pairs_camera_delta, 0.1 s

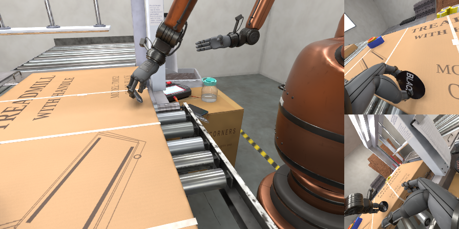R 149 -301 847, -60 36 -71, -77 -3 64, 81, tips 13 -10 103, 18 89 104, 3 90 105, -11 90 102. L -120 -79 690, -27 72 64, 48 -47 74, 31, tips 13 -19 104, 20 -60 105, 5 -65 105, -8 -34 55. Camera 1161, -1 -89 -46

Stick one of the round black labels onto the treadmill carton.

R: position x=+0 y=+0 z=+0 | L: position x=-1 y=+5 z=+4 rotation rx=-7.2 ry=-4.5 rz=+2.4 grip=-2 thumb thumb_x=+0 thumb_y=+1 thumb_z=+0 middle middle_x=+0 middle_y=+5 middle_z=+1 ring ring_x=+0 ring_y=+0 ring_z=+0
